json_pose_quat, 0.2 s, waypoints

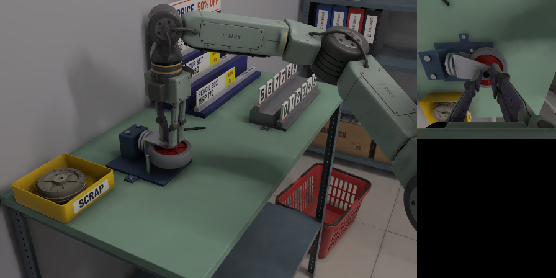R 728 -248 96, 0 0 -100, -90 43 0, 20. Base. Camera 563 602 559, 8 -87 -48, -100 -9 0
{"arm": {"position": [0.728, -0.248, 0.096], "rotation": [0.001, -0.534, 0.845, 0.000], "gripper": 0.020}, "base": [0.000, 0.000, 0.000]}

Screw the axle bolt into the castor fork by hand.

{"arm": {"rotation": [0.001, -0.723, 0.691, 0.000]}}
